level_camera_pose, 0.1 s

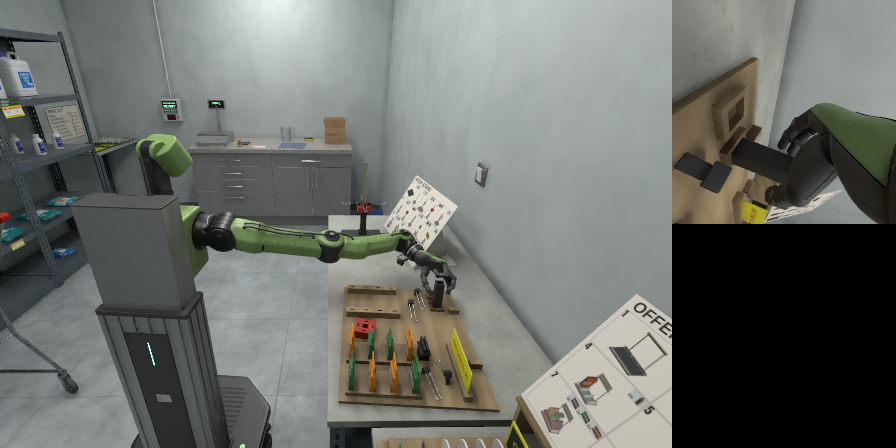R 343 648 916, -5 35 -94, 100 0 -5, 50, tips 15 14 125, 24 79 126, 6 79 125, -10 40 66. Base. Camera 1579, 0 42 91, 100 -1 0
R586662479495535406600500495050t500500500i500500500m500500500r500500500 B500500500

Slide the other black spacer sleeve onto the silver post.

R586662479495535406600500495044t500505500i500495500m500495500
